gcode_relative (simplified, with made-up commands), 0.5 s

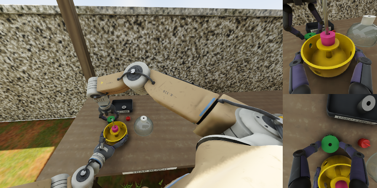R 549 -183 40, 18 -11 -98, -49 -87 0, 46, tips 0 -31 146, 0 32 147. L 426 -152 37, 55 -78 -29, -82 -58 0, 126, tips 0 67 147, 0 -75 146. Base. Head -41 35. Camera 93 -59 542, 62 -54 -58, -66 -75 0

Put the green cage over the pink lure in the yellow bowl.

T1 G91 G1 X-1.5 Y0.7 Z20.9 A0.0 B0.1 C-0.5 S29.1
T1 M100 (thumb) 0.0 10.6 -2.8
T1 M100 (index) 0.0 -12.7 -3.2
T2 G91 G1 X0.0 Y0.0 Z0.0 A0.0 B0.0 C0.0 S110.6
